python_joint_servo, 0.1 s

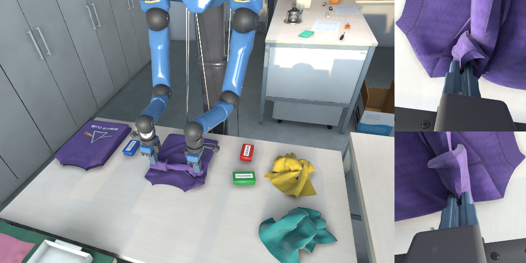R joints -13 20 84 0 -105 -78, 548 -112 856, 0 0 -100, 100 0 0, 5. L joints -13 21 84 0 -105 -76, 547 105 856, -1 0 -100, -100 0 1, 4. Torso joints 697. Base. Camera 1275 421 1713, -72 -30 -63, -32 94 -8
right.servo_j([-0.219, 0.358, 1.471, -0.005, -1.826, -1.354])
right.gripper.move(0.005)
left.servo_j([-0.232, 0.364, 1.459, 0.004, -1.829, -1.335])
left.gripper.move(0.004)
torso.move(0.697)
base.move(0.000, 0.000, 0.000)

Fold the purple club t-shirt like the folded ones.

right.servo_j([-0.215, 0.384, 1.422, 0.001, -1.830, -1.357])
right.gripper.move(0.000)
left.servo_j([-0.227, 0.390, 1.410, 0.011, -1.832, -1.338])
left.gripper.move(0.005)
